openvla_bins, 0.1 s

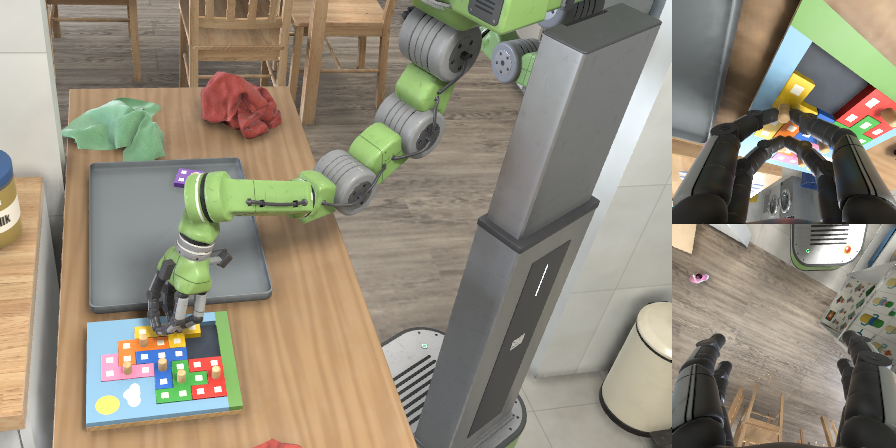R 276 -443 2072, -12 77 63, -75 35 -56, 126, tips 18 -74 147, 18 74 147, -18 74 147, -18 -74 147. L -287 170 1328, -35 84 41, 66 53 -53, 8, tips 18 11 146, 18 -12 146, -18 -4 146, -18 6 146. Base. Camera 1051, 12 -77 -63

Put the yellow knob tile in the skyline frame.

128 128 128 128 128 128 255 128 128 128 128 128 128 128 128 128 128 128 128 128 128 128 128 128 128 0 128 128 128 128 128 128 128 128 128 128 128 128 128 128 128
